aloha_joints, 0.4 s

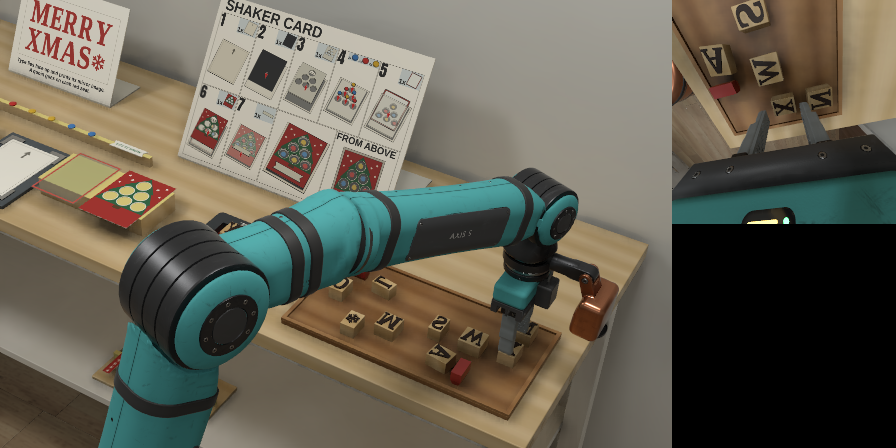R joints 14 14 94 0 72 71, 763 -170 857, 0 0 -100, 100 9 0, 44. Camera -375 -634 1923, 66 46 -59, 59 -81 4
[0.238, 0.236, 1.643, 0.002, 1.259, 1.240, 0.40]

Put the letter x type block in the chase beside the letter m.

[0.236, 0.238, 1.652, 0.002, 1.249, 1.251, 0.40]
